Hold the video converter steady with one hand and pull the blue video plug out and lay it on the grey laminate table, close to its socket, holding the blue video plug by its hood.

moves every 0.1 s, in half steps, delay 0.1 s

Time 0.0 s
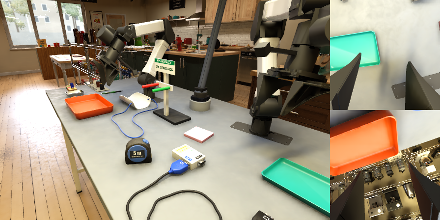C521 R433553458459579454557483420075 L561542355482598490478506597075

hold
R504498491500496500500 L497502499498506501500
R511494477500492500500 L490504499497514502493
R522486451499484503500 L480510498492528502500
R535474427499476506500 L472518496489538505494
R544464403497470507500 L462522495486550504500
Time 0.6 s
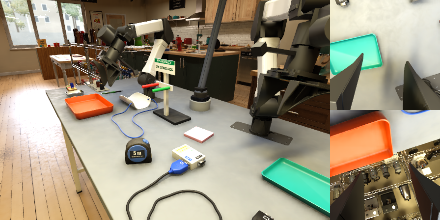C521 R436553454462579452562483423075 L560543354480597488487509599062

R548456384497466507500 L455524495483558506495
R550456375495464508500 L454522493480564505500
R554460373495462508500 L454522493478566506495
R556462377495462508500 L454520493477564505500
R557464376495462508500 L452518494476564503500
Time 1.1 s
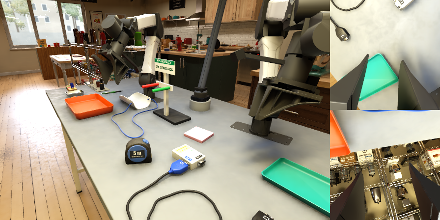C521 R448546431473577442581485443075 L551546352471595484528524593052

R560462376495462508500 L452518494474564504500
R562464380495462508500 L451520493474564504500
R565464380495460508500 L453522492473564502500
R571470379495460508500 L453520492472564501500
R578476382494458506500 L455520495471562502500
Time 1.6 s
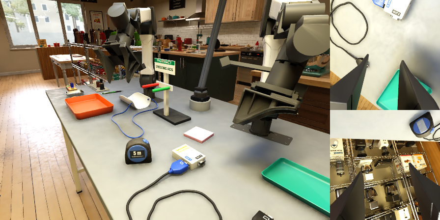C521 R461538407487575435594488468075 L542549350462590481565541564052

R585482387496458505500 L455522495471560502500
R591486388498458504500 L455522495468560501500
R594488386498458504500 L455524495468560501500
R597496387498458504500 L454524498465560500500
R599508390496458505500 L452526499465560500500
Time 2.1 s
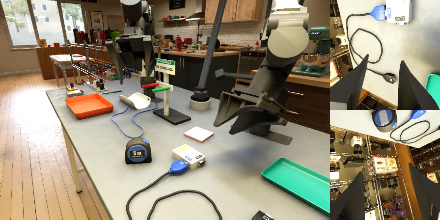C521 R478534383505572430599490497075 L533553348453586478584551520052

R602524402496458505500 L451528500465560500500
R606540416498458504500 L451532500462558500500
R602558437498458504500 L453534500462556500500
R597578459498458504500 L454536502461556498500
R583596482496458505500 L456538501460554499500
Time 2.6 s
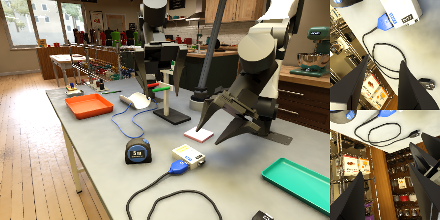C521 R499540365523570432596494526075 L523558347444579476582549470052

R567612499495458503500 L458542505457554498500
R549626515497460502500 L460544508458550497500
R533622527498464501500 L462542511460546496500
R519596528497470502500 L467538511467536497500
R514566522496476500500 L476530510475528497500
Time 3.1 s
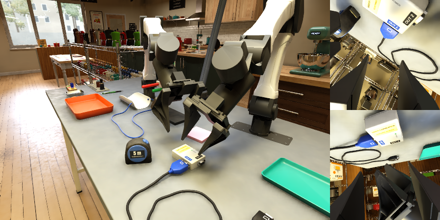C521 R509562366539569438586497551075 L514565348435572476564533430052

R508536514496484500500 L486522508485518498500
R506512506494490499500 L494516506
L498514504496504498500
hold
L501510502
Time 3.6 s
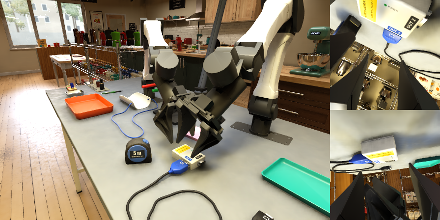C521 R511570368544568441581498558075 L511567349433570476556527422052

R497504499501498497500 L493516504499504498500
R493520497504498495500 L482528509498510497500
R492540495507498493500 L477546509498512497500
R494560494509498495500 L481566507498512497500
R497566495507500496500 L489570505499510498500
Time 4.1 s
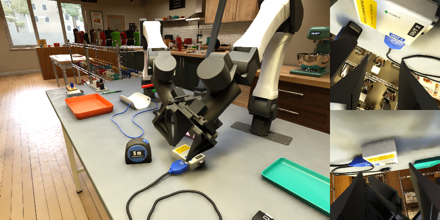C521 R510573368546568443581494559075 L508571350433570478553526419052

R500556496 L495564503
R498538497 L496544505
L499526506
R499522503503500498500
R499520506
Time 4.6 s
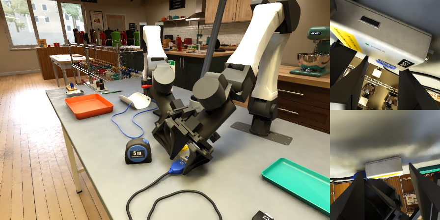C521 R510579367547568444581493559075 L507580349432570479551525418052

R498520504503500498489
R498518501 L503510505
R500514496500500500500 L504506502500502500500
R499508494 L503504501500500500500
R499508494497500499500
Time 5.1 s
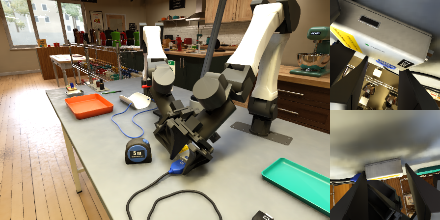C521 R510580367547568444581493559064 L507580349432570479551525418052

R499508494497500499460 L502502503500502500460
R500508496500500500460 L502502503500502500460
R499510498500500500490 L502504503500500500460
R498508497500500500490 L501502506503502501465
R498510497500500500490
L500502507
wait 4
R504530521512498500500 L489492493496502505500
R508552547525498499500 L477480481489506509500
R509574572538496500500 L463468466482518516500
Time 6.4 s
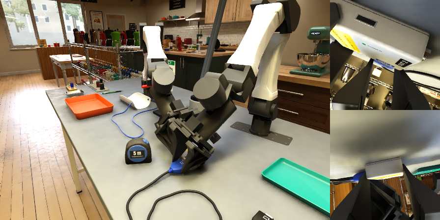C521 R511580366547568444580493559055 L507580348432570478551524417035

R515590594548496499500 L448456457475532520500
R519594601553494498500 L441448449470538521500
R524596605553492495500 L442444444469532522500
R527596605 L450440441470504523500
R530594606 L457438442473472526500
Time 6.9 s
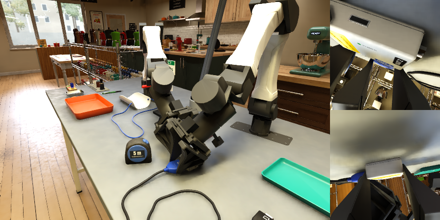C521 R510580367546569444582493557055 L505580348428569488537523410035

L460434442477448528500
L463432443478440530500
L459434445473474528500
L455436450470516523500
L451438455466548521500
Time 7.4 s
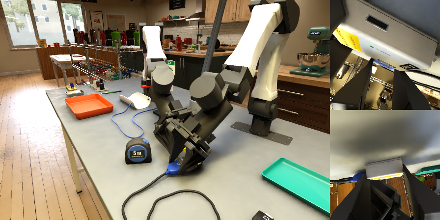C521 R510580367545569443582493557055 L505580346433569472557524422035

L452442452468556520500
L454440448473522521500
L458438443475482525500
L460436442476472526500
L458436443473478526500
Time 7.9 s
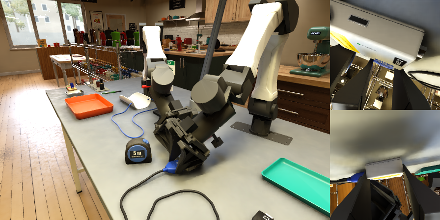C521 R510580367546569444582493557055 L505580348429569486540523411035

hold
hold
R534596608 L458432443473468528500
R535596610552486494500 L457428442475452532500
L456430443473476528500
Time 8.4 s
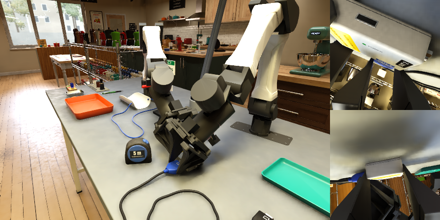C521 R510580367545569443582493557055 L505580347430569479549524416035

L451432448470518523500
R535596610 L447436452465552519500
L447440452467560518500
L451438448471522522500
L457434442475480527500
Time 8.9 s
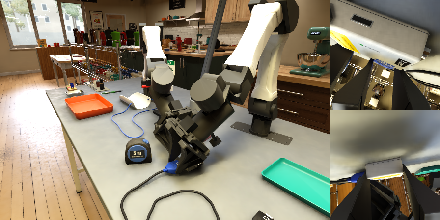C521 R510580367546569444582493557055 L504579348429568486538522410035

L458432439477468528500
L457432442473476528500
hold
hold
L457430444476468529500
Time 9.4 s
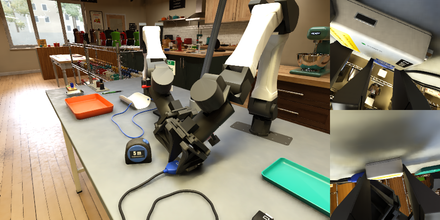C521 R510580367546569444582493557055 L504580347430569481546523414035

L459428445478448532500
L458430446474474530500
L455432450468520524500
L450438456465558519500
L450442453467566515500
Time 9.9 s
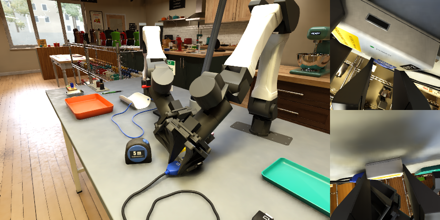C521 R510580367546569444581493558055 L505579346432568472555523420035

L453440447472526519500
L459436441478478525500
L463436443481462526500
R526598608553492495500 L475450464
L490474487493490511500
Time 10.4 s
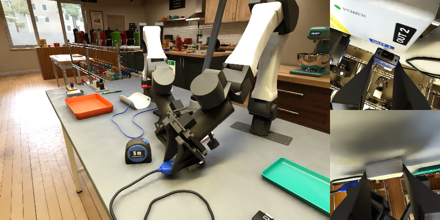C521 R511580367547569445580493559055 L500574342425562476543518411035

hold
hold
hold
R522586594546494495500 L495506503505502497500
R520576582540494497500 L494518506511506491500
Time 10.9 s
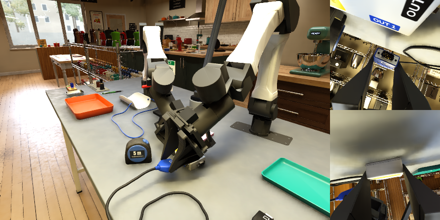C521 R511580367547569445580493559055 L500572340424558471546518413035

R517566569534496498500 L491530508515508486500
R512556558528496497500 L486532508517508485500
R508544544522498498500 L490530506516508483500
R506532529516498500500 L490528506514508484500
R503520517509498499500 L490524504510508489500
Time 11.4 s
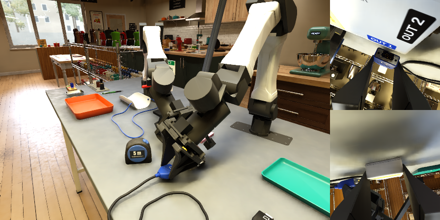C521 R511580367547568444580493559055 L500578341430568480546522414035

R501510506503500501500 L489518502
R500508504 L489512502
L493512504503504498500
hold
hold
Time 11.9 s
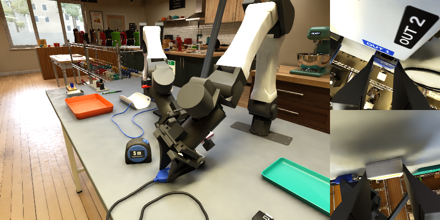C521 R511580366547568444580493559055 L499581341432572484545523414035

hold
R501504502501500502518 L499504503502502499513
R500500500500500500500 L501498502500500500500
L503498498
R501498502 L503498498
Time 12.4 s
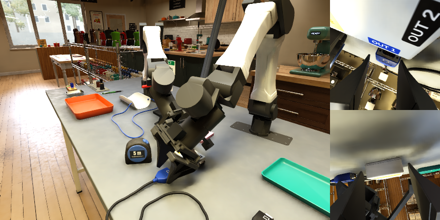C521 R511579366547568444580493559073 L498580341431571485544525414048

R502488503 L505488497
R501474506 L509474492
R495454508 L511452491497500499500
R494428509 L511428484492502502500
R491406505493498500500 L514412477486506508500
R487394501487496498500 L516406476482510513500
